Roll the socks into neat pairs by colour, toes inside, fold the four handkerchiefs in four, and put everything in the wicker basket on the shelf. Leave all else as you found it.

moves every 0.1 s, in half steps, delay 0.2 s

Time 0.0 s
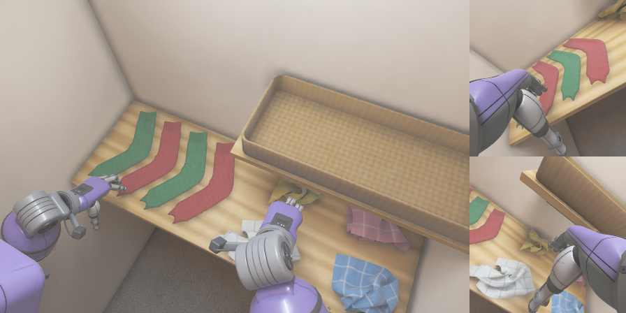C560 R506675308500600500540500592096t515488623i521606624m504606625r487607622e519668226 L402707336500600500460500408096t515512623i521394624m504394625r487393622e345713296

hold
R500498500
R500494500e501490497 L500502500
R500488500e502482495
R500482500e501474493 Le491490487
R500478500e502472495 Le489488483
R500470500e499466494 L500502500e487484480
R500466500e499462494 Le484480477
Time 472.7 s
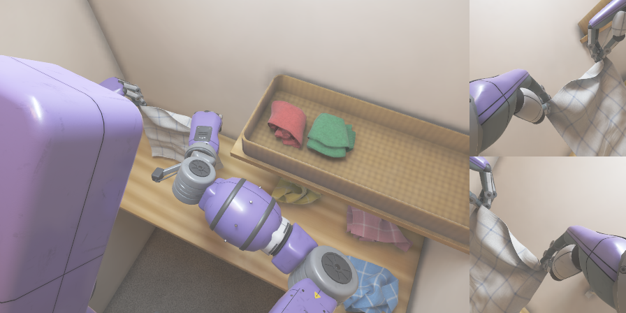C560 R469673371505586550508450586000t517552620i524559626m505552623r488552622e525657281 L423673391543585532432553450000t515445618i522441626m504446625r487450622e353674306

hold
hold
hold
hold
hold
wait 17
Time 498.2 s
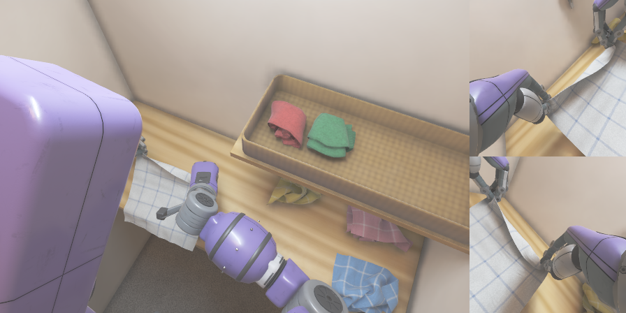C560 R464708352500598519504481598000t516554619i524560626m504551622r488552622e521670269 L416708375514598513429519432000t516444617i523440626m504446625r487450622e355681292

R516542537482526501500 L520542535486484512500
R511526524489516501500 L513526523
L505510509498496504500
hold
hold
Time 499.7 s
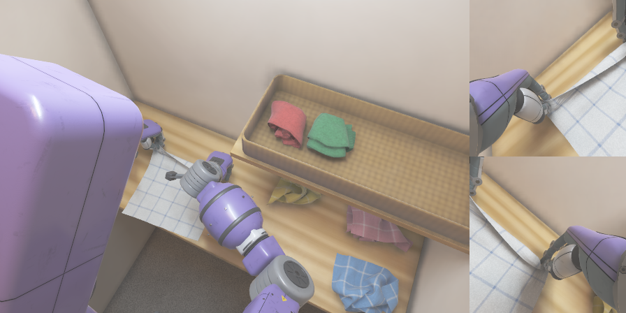C560 R471723364499600498532502595000t516554619i524560626m504551622r488552622e508671280 L422724388495600493442491419000t516444617i523440626m504446625r487450622e373682309

R508518514492504502500t505525483 L505518513489496509500t505478485
R506512510t503517490i496478491m501496499r500501500 L505510509t503486492i497524490m500509495r500498500
R506504506498502501500t500497500i497489496m501503501r500504500 L504502507t501504502i498512496m500502498r500494500
R505500504t499482505i497499499m500508503r500508500 L502498503500500500500t500520507i499502499m500496500r500492500
R503498505500500500500t499480506i497498499r500505500 L502498503t500521507m501497500
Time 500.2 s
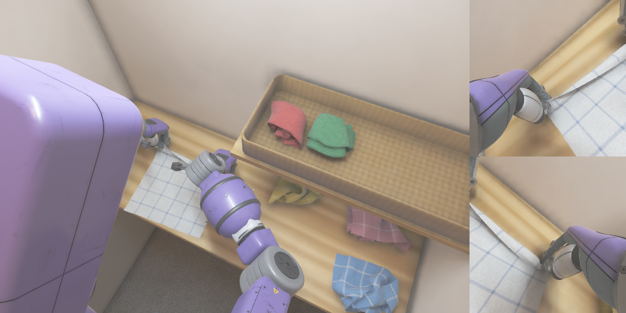C560 R472728368497599490536510593000t516554619i524560626m504551623r488552622e504669284 L424728392488598483446479419000t515444617i521440627m504446625r488449622e380680316

R502498503t499474506i497502499m500513503r500507500 L500500504t500528507i499499498m501493500r500492500
R502498503t499483504i499500500m500508502r500502500 L503500505t500514503i499499499m500497500r500497500
R502498503t500491500i500505500m500506500r500506500 Lt500508501i500494500m500494500r500494500
R503498505t500500499i500503501m500501500r500503500 L502498503t500500499i500497501m500498500r500497500
Rt500499499i500506500m500503499r500506500 L500498504t500502499i500494500m500494500r500494500
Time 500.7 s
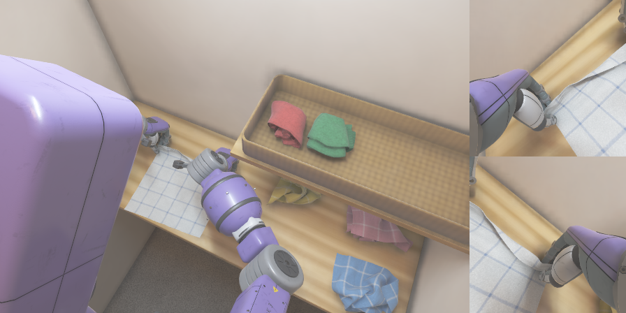C560 R473728368496599490536510593016t515530625i521560625m504562626r488561622e504669285 L424728393488598483446479419015t515470625i521440625m504439625r487439622e381679317

R502496503502500499500t500500499i500503500m500501500r500503500 L502496503502500499500t500500499i500498500m500498500r500498500
R500484500508496498500t500496501i500505500m500504500r500505500 L504482502504504495500t500504500i500495500m500495500r500495500
R501468497518492495500t500498500i500502500r500502500e531500485 L505466502509510492500i500497500r500497500
R501458493521490493500t500496501i500504500m500505500r500504500 L505458502513514490500t500505500i500495500m500495500r500495500
R501456493521490493500t500498500i500501500m500502500r500501500 L505458502513514490500t500503500i500497500m500498500r500498500
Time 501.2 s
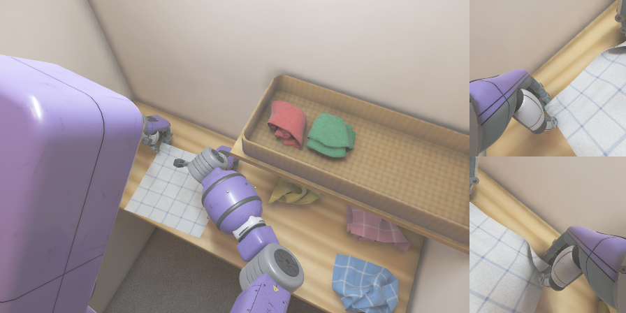C560 R474726370497600492536508593023t515528624i521566625m504566625r488567622e504669285 L425727394489598484445481419022t515472624i521435625m504434625r487434622e381679318

R499458494521490493500t500496500i500504500m500504500r500504500 L505456502513512490500t500504500i500496500m500496500r500496500
R499462494519492494500 L505458502513512490500
R500476496512494498500 L504476500508508493500m500498500
R500490500506498499500 L501490502
hold
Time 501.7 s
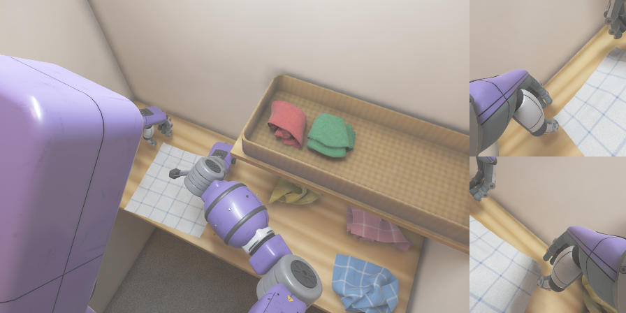C560 R474715368503599512527487595034t515522624i521571626m504572625r488572622e513669279 L427715395497600497434496425034t515478624i521428625m504428625r487428622e376679316

R498500501
R498500497500498500500t500499500i500501500m500501500r500501500 L500498500500502500500
R487502489497486499500 L501494497501508497500
R476504482497474499500t500498500i500502500m500502500r500502500 L501492497502516496500
R468504479497468499500 L501492497502520496500
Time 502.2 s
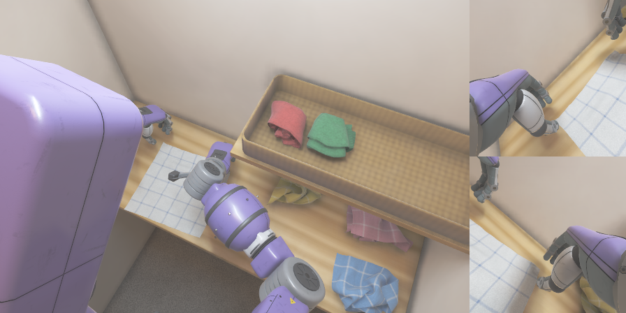C560 R474714369504599514526486595035t515522624i521572626m504572625r488573622e513669279 L427714395498600497433497425035t515478624i521428625m504428625r487427622e375679316

R466504476497466499500t500498500i500502500m500502500r500502500 L501490497502522496500
R466504476497466499500t500498500e519490496 L501490497502524496500
R466504476498466501500t500498500i500502500m500502500r500502500e520488498 L501490497502524496500t500501500i500499500m500499500
R467506478497468502500t501498500 L502490496502522496500
R466506476496468500500t501498500i500502500m500502500r500502500 L501490497502520496500
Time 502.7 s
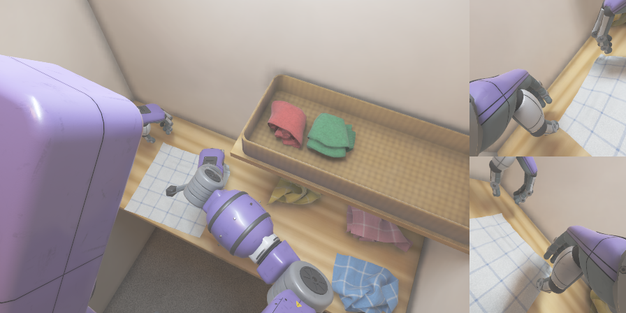C560 R465716362501599512497488599040t514519624i521575626m504575626r488575622e518668277 L427712394501600500420501440035t515478624i521428625m504428625r487427622e372677318

R466504476497468499500t500498500 L501490497502522496500
R466504476497468499500t500498500i500502500m500502500r500502500 L501490497502522496500r500499500
R467504478498468501500t500498500 L502490499502522495500
R467504478497466499500t500498500i500502500m500502500r500502500 L502490499502520495500
R467504478497468499500t500498500i500502500r500502500 L499494498501512497500
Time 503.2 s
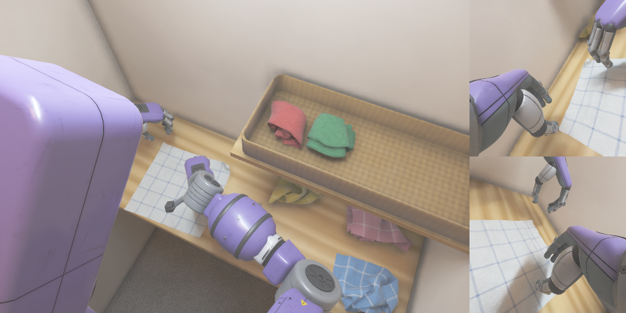C560 R456717356498600510469490595046t515517624i521577626m504578626r488578622e520665277 L428709393504600502410505457037t515479624i521427625m504427625r487427622e371674320

R466504476496466500500t500498500i500502500m500502500r500502500 L499498498
R466504476496466500500t500498500i500502500r500502500 L500500500
R467506478498468501500e502480520
R469512481498470501500
R472520486498472501500
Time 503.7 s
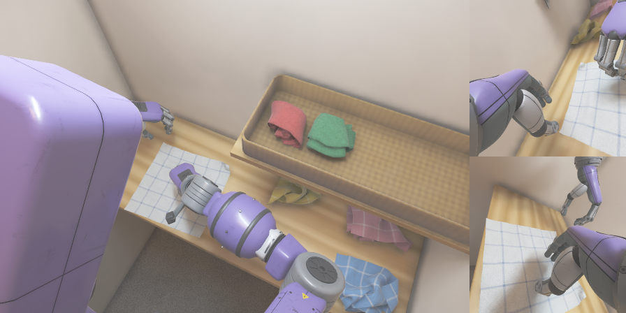C560 R447718350496600506443493582051t515514624i521580626m504580626r487580622e521662281 L428708393506600502407507463037t515479624i521427625m504427625r487426622e370674321

R474524490500474500500
R474524490500474500500
R474524490500474500500
R474524491500476500500
R483524494500484500500
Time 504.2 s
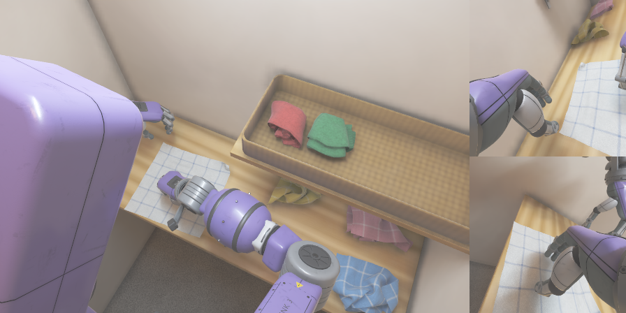C560 R441723347495600505426493567052t515514624i521580626m504580626r487581622e519660284 L428708393506600502407507463037t515479624i521427625m504427625r487426622e370674321

R495520498
R499520498
R502518499
R500512500
R500504500
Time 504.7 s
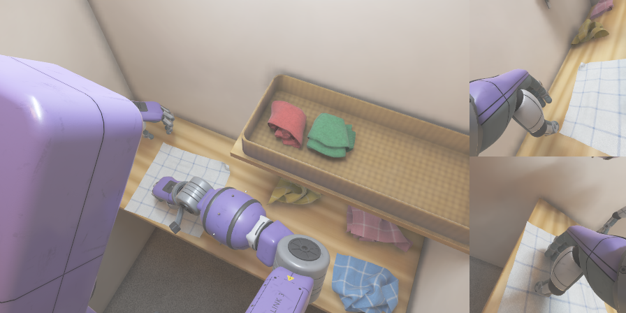C560 R437728346495600504419493558052t515514624i521580626m504580626r487581622e516660287 L428708393506600502407507463037t515479624i521427625m504427625r487426622e370674321

hold
hold
R497502495
R496502489500502500500
R494502485500504500500
R495502487
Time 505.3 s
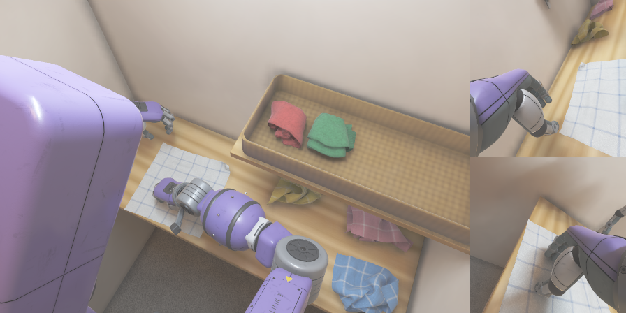C560 R437730345495600504419493558052t514513624i521580626m504580626r487581622e515660286 L428708393506600502407507463037t515479624i521427625m504427625r487426622e370674321

R494502485500504500500
R494502485t502500501
R492502486501504502500
R493502488501504502500
R494502485t502499500
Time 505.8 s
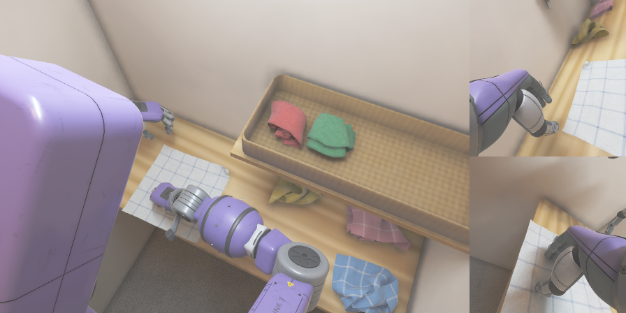C560 R435730341495600504421493560051t514514625i521580626m504580626r487581622e516663283 L428708393506600502407507463037t515479624i521427625m504427625r487426622e370674321

R494504485500504500500
R494504485500504500500t503499500
R496500484t502501500i500499500m500499500r500498500
R503486485501502502500r500499500
R512468489502502503500t500502500i500497500m500498500r500498500
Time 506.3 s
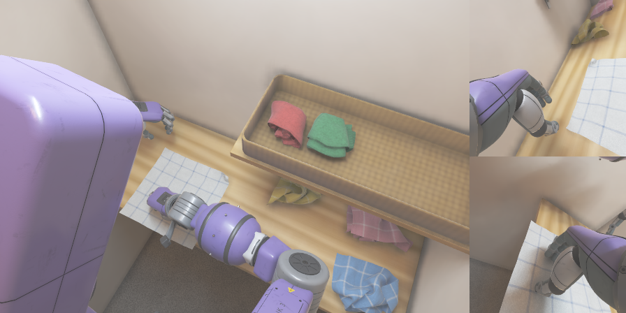C560 R434730338495600505422493563052t515514625i521580626m504580626r487581622e516665281 L428708393506600502407507463037t515479624i521427625m504427625r487426622e370674321

R517456490503500505500t499506499i500496499m500498499r500494500
R517458490503500505500t499501500i500498500m500498500r500499500
R509472492t499500500e521486497
Rr500502500
hold
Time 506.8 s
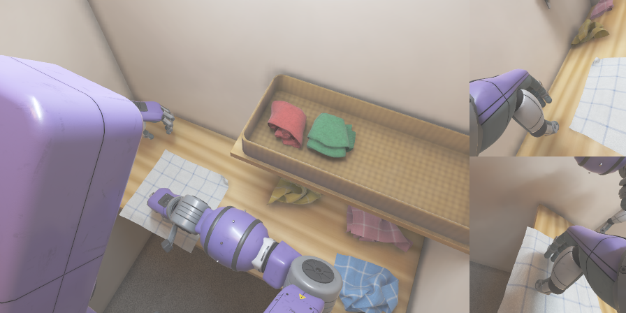C560 R436722335492599506423490563045t515518624i521577625m504578625r488576622e521664278 L428708393507600502407507463037t515479624i521427625m504427625r487426622e370674321

hold
hold
R510502490506500506500 L528508484500502500500
R520502479511498512500t500501500 L556514468501504502500r500501500e529518486
R529504470513498515500 L575518458501506502500m500501500
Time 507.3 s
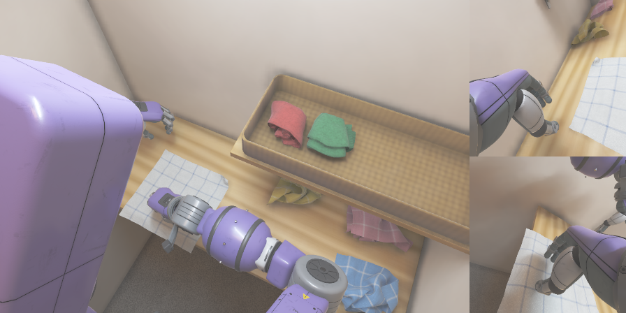C560 R437721334491599508423488563046t515516625i521577626m504577626r487578622e523663277 L429709393507600502407507463037t515479624i521427625m504427625r487426622e371674321

R527502471512498516500 L573516459501506502500m499500500
R525504472511498515500 L570520461498506501500t500495500i500503500m500501500
R524502473511498515500r500499500 L571518462498504501500t500499500i500501500
R525504472512500516500 L572516461498504501500t500496500i500502500m500502500
R527504471512500516500 L573518459501506502500t500501500m500501500r500501500
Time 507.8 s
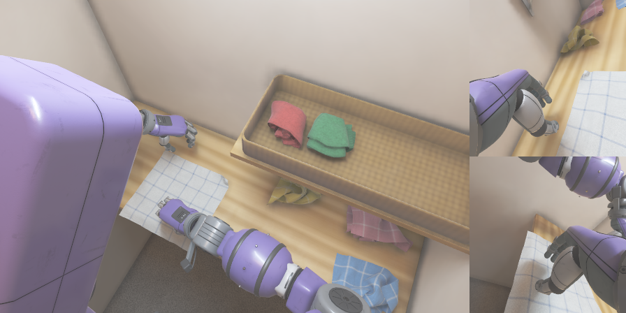C560 R443721328479596517425473560046t515516625i521577626m504577626r487578622e531665266 L446713383505600502405506468034t515477624i521428625m504428625r487427622e378678318

R527504471513498515500 L571518460500506500500t500501500i500499500
R524504473512498514500t500501500i500499500m500499500 L569518463500504500500i500499500
R524504473512498516500 L571518462498504501500
R524504473512498516500 L570516461499504503500
R528504473512498516500 L571516460501506502500i500501500
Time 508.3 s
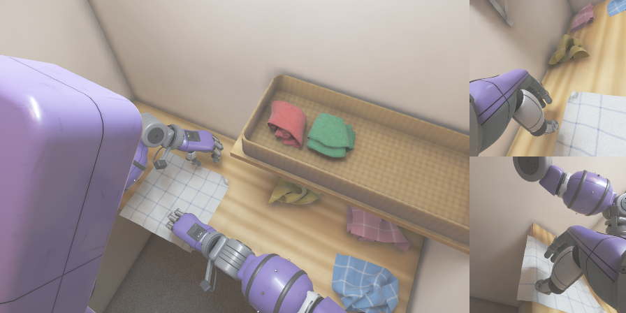C560 R449722321466590527429456555045t515517625i521577626m504577626r488577622e537664253 L464717373504600501404505471034t515477624i521428625m504429625r487428622e388681315

R524508473511500515500 L567516464500506500500t500501500i500499500r500501500e531500501
R518518483508500509500 L542520476t500496500i500502500m500501500e516498505
R508530491505500504500 L516522491t500499500i500501500e503500501
R505536497 L500524500t501495500i500503500
R504540495501500502500t500499500i500501500m500501500 L498524501t500501500i500501500
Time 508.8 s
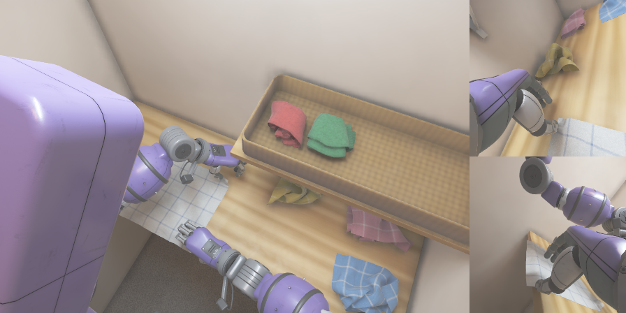C560 R454724316455583535435444550044t515517625i521576626m504576626r488577622e541662246 L479722365503600501403503475032t515476624i521429625m504429625r487429622e397682315

R505538497502500503500 L500522500
R504536495t500501500i500499500m501500500r500499500 L500522500
R497524502t500501500i500499500m500499500 L500518500
R487508510500500500500r500498500 L500514500
R483500514t500501500i500499500m500498500 L500510500
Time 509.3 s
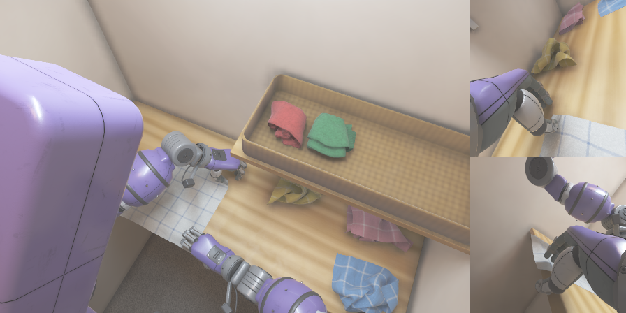C560 R455733315454581536436442549045t515517625i521577626m504577626r488577622e538665247 L479728365504600501403504475031t515476624i521431625m504430625r487429622e397683314

R486500512m500499500 L500510500
R491500508
hold
hold
hold
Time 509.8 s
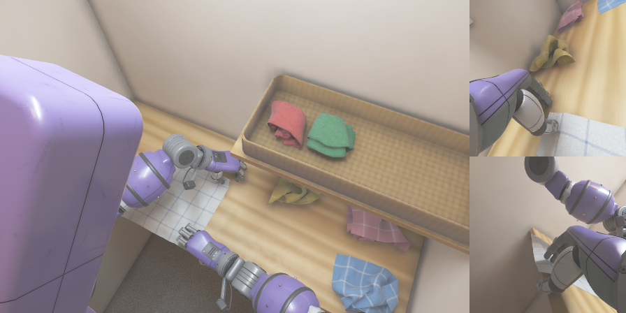C560 R452734317454581536436441549042t515518625i521575626m504575626r488575622e536667250 L479730365504600501403504475031t515476624i521431625m504430625r487429622e398683313

R500498500t500503500i500498500m500499500r500498500 L497500499r500504500
Rt500512498i500493499m500496499r500495500 L495500498t501492498i500505499m500502499r500506500
R500496500t500505500i500495500m500495500 L495500498t500499500i500502500m500502500r500502500
Rt500509498i500494499m500496499r500494500 L496500500t500497500i500504500m500504500r500503500
R500496500t502519494i500488497m500493498 L496500500i500502501m500504501
Rt500502500i500496500m500496500r500495500 L495500498t500498501i500504500m500504500r500504500
R499498503t499498502i500498501m500497501 L496500498t500497501i500504500m500505500
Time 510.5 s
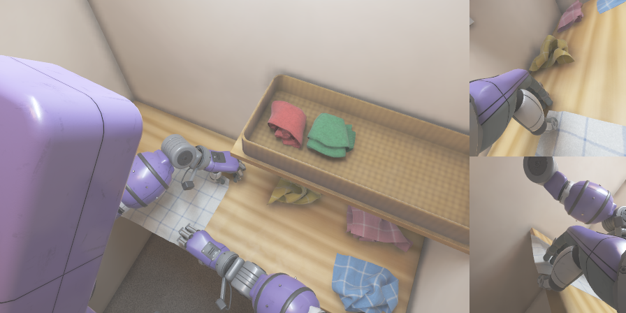C560 R452733317454581536436441549027t515527624i521568625m504570625r488569622e536667249 L478730365504600501403504475025t515473624i521434625m504433625r487434622e396683313

R499498503t499493504i500501502m500498502r500495500 L496500498t500497501i500505500m500505500r500504500
R498496501t499500501i500498500m500496500 L497500499t500495500i500503500
Rt501506498i500496499m500498499r500495500 L496500500t500491497i500505498m500502499r500506500
R500496500t502521493i500488497m500493498r500495500 L496500500t502477492i499512496m500506498r500506500
Rt500503500i500497500m500496500r500495500 L495500498t500496500i500503500m500504500r500504500
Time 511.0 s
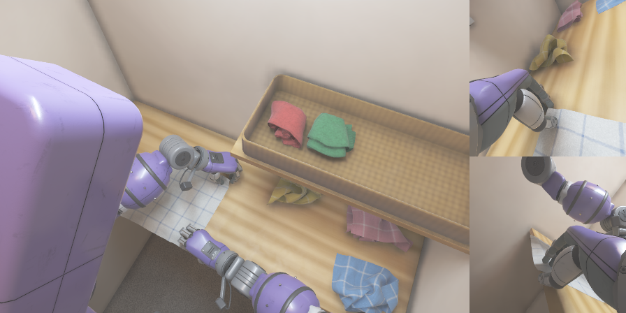C560 R452732318454581536436441549019t515530625i521563625m504565626r488563622e536667249 L477730365504600501403504475015t515470625i521439626m504439625r487438622e396683313

R498496501t499498502i500499501 L495500498t499503502
Rt499494503i500500501m500497501r500496500 Lt500501501i500501500r500503500
R498496501t500499502i500497501m500496501r500494500 L496500500t502481491i499512495m500506497r500504500
Rt500503500i500496500m500495500 L495500498t505465480i499521490m501511494r500504500
Rt500504500i500496500m500495500r500494500 Lt500506502i501496502m500501501
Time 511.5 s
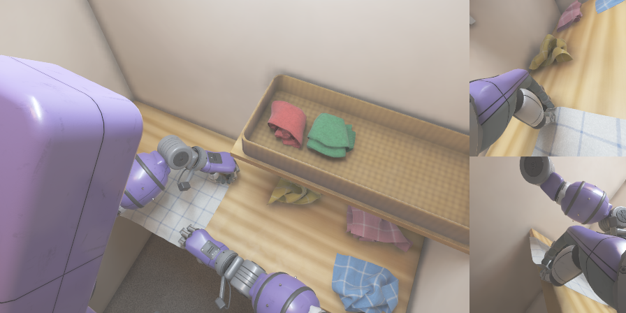C560 R451732318454581536436441549008t515536624i521558625m504560625r488557622e536667249 L476730364504600501403504475003t515462624i521444625m504443625r487444622e395683312

R500494500t500505500i500495500m500494500r500494500 L499496498m500501502r500506500
R497470502497496495500t500504500i500495500m500495500 L498472501502504499500t501495499i501504499m500499501r500501500
R492444507491492489500t500505500i500495499m500494499 L493448504501508497500t503475489i499516494m500506497r500501499
R485434511489490485500t500507499i500493498m500494499 L486436508501510497500t506460477i498524488m501510494
R479440512489490485500t501511497m500496498 L479442512499510498500t506464477i498522488m500510494
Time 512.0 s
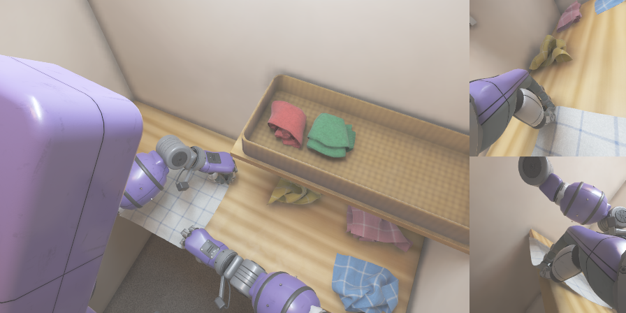C560 R451729318454582535435442549000t515539625i521553626m504552626r487548622e537665250 L475728364504600501403504476001t515461624i521444625m504447625r487451622e393683312

R469444515489490485500t503528488i498484493m501491495 L472446516501510497500i498523488m500509495r500501500
R466450517489490485500t506543476i497474487m502487492 L469452518501508497500
R476470511t507546470i497471484m502485491 L478472510499506498500t506472481
R491488505t507544472 L491488505t507476484i497523488m502507497r500501500
R500500500500498500500 L500500500t507481487i498518490
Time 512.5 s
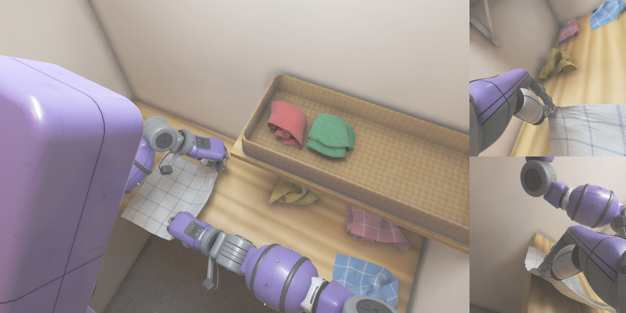C560 R445714321463590524424456548000t514541625i519553626m503550626r488547622e541655262 L469713367506600501401507484000t514445617i522447625m503452622r487450621e388680318

hold
R500500500500500500500 Lm502507496
Lt507481487
Lm502508496r500498500
hold
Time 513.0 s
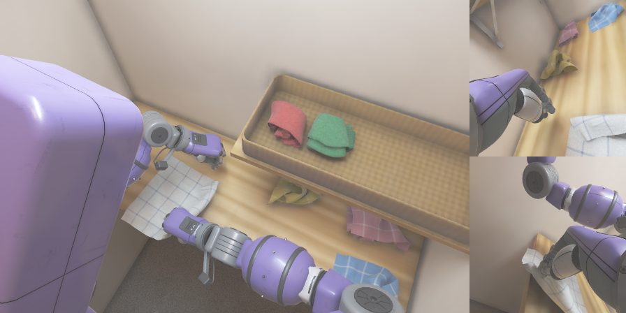C560 R444713321464591522423458547000t516544624i522554627m504547624r488547622e540654264 L468712368507600501401507486000t514440615i521452622m504452623r487451621e387679319

hold
Lm500509495
Lt504488493i499511494m499506496
Lt502495498i500505496m499503497
L499502498t501503503i501501498m499500499
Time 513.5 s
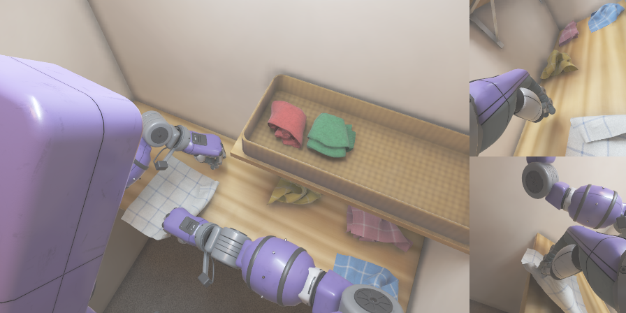C560 R444713321464591522423458547000t516544624i522554627m504547624r488547622e540654264 L468712368507600501401507486000t514440616i521454621m504451623r487449621e387679319

L490514490500502504500t502511507i502497500m500498501
L479528480500504509500t499519509i500493502m500495502
L474536474500506512500i500494502
L471538473497506511500t499518507i501496502
L471538473497508511500t498518506
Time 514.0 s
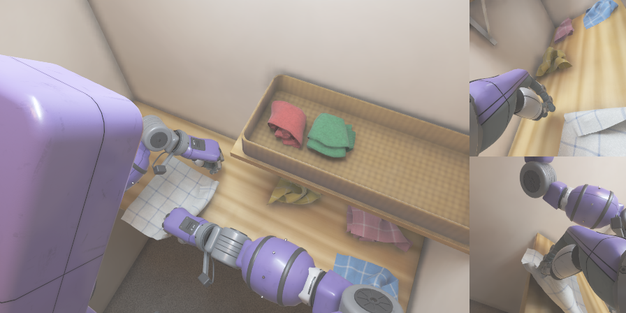C560 R444713321464591522423458547000t516544624i522554627m504547624r488547622e540654264 L466716365503600501401503487000t514441618i523449622m503449624r487449621e386680317

L475536475499508510500i501497502
L484532484499504507500i501496502
L493526492t497518506i502496502
L498524497
L499524498t496518505m499497502
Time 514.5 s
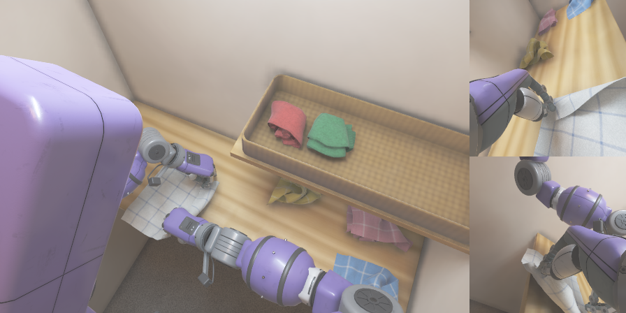C560 R444713321464591522423458547000t516544624i522554627m504547624r488547622e540654264 L459724360495600500400495492000t514442618i523449623m503449623r487449621e381681314

L497524499i502495502
L499520498t497516505i501496502r500502500
L499514498t499500500i499504499m500501500
Lt502483490i497515493m501506497r500502500
Lt499510505i498500501m501503501r500503500
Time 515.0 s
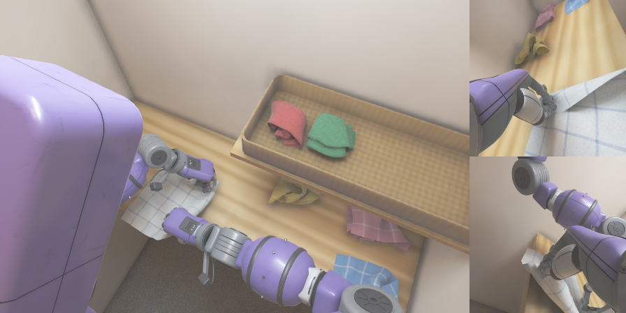C560 R444713321464591522423458547000t516544624i522554627m504547624r488547622e540654264 L459730359495600499400495492000t514450619i525447624m503449624r487451621e382682313

Lt499511505i497498502r500502500
Lt499515508i497495504m501502502
Lt499510506i498500502
Lt500509505i499502500
Lt500507504i499503499
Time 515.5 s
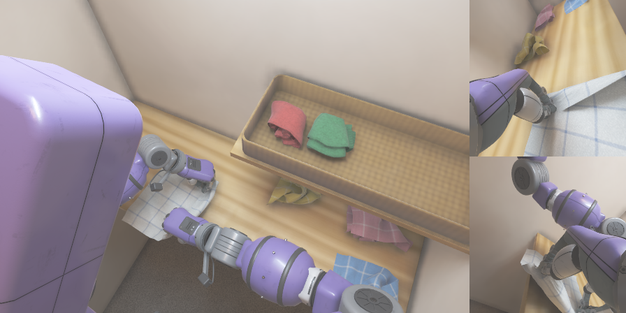C560 R444713321464591522423458547000t516544624i522554627m504547624r488547622e540654264 L459730359495600500400495492000t514447620i523450625m504453626r487453621e381682313

Lt501504502i498507498m500502499
Lt503489494i496516493m501507496
Lt505474483i494525487m502511493
Lt507469477i495528484m502513492
Lt508471478i496528484
Lt507472479
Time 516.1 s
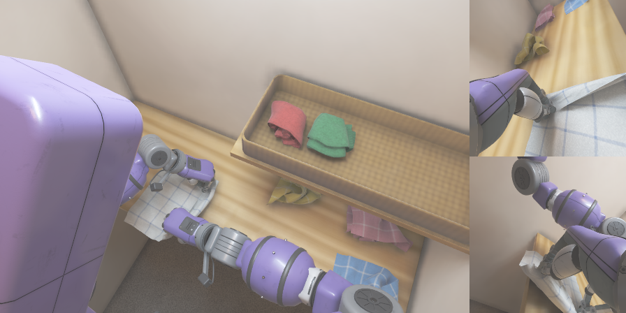C560 R444713321464591522423458547000t516544624i522554627m504547624r488547622e540654264 L459730359495600499400495492000t513445620i522451625m503454625r487453621e381682313

Lt507473480m502513492
hold
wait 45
L504496495510508501500
L507492492519516501500
L507494492
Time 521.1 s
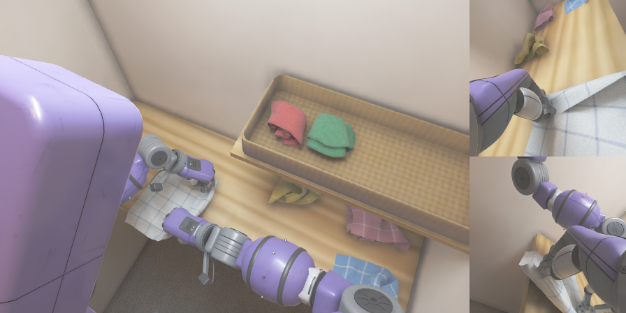C560 R444713321464591522423458547000t516544624i522554627m504547624r488547622e540654264 L459730359494600502400495494000t514444619i522454624m504454625r487453621e381682312

hold
Li496524486
L500500500
hold
L498500501
hold
Lt501510505i499499500m500497500r500496500
Lt507473481i496525486m502512493r500501500
Lt507472480m502513492r500501500
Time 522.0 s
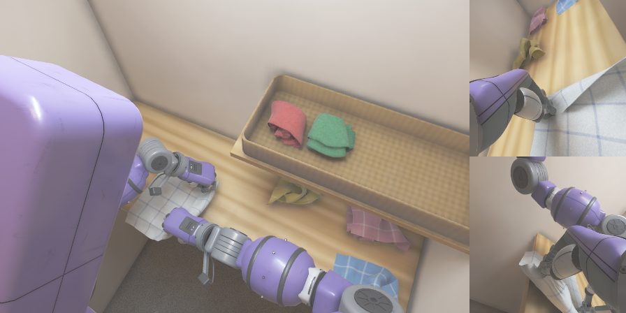C560 R444713321464591522423458547000t516544624i522554627m504547624r488547622e540654264 L460729358495600508400495499000t514444619i522453624m504454625r487453621e380682312

hold
Li496526485
hold
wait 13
L504500500500508500500
L508502498498516501500
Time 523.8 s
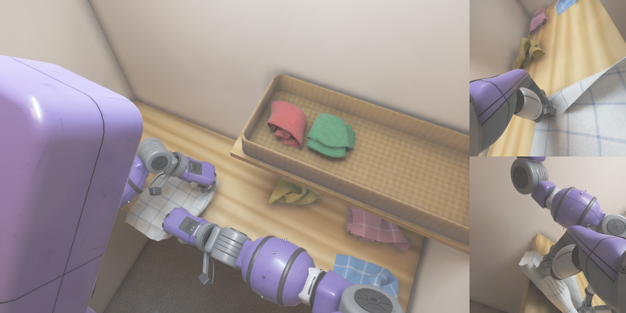C560 R444713321464591522423458547000t516544624i522554627m504547624r488547622e540654264 L460729358495600508400495499000t514443619i521454624m504454625r487453621e380682312

L506504499
L504506500
L500506500
L500506500
hold
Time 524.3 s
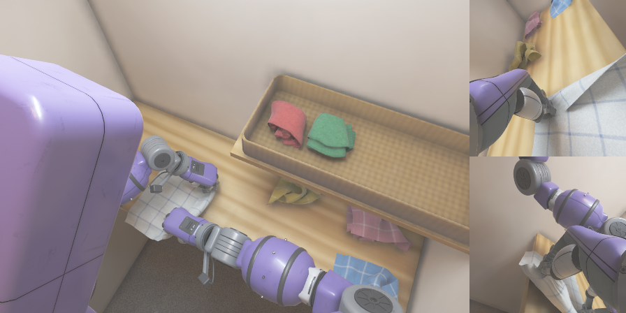C560 R444713321464591522423458547000t516544624i522554627m504547624r488547622e540654264 L461730358495600508400494506000t514443619i521454624m504454625r487453621e382682314

Li496524486
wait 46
R493498504498498497500 L492504507498502501500
R485494506497498495500 L486504512498504501500
R482492508496496493500 L481504515498506501500
R481492506496496493500 L483502514497506499500
